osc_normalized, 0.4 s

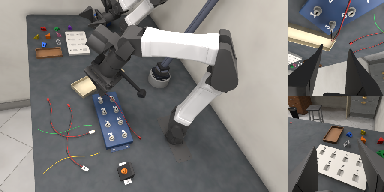R 280 -336 125, 92 35 -18, 38 -91 16, 75. L 293 115 121, 25 -33 -91, 79 61 0, 46. Camera 442 565 669, -38 -55 -75, -91 35 21

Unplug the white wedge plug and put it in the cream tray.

[0.000, 0.000, 0.000, 0.000, 0.000, 0.000, -1.00, -0.030, -0.061, -0.103, 0.071, 0.073, -0.075, -0.23]
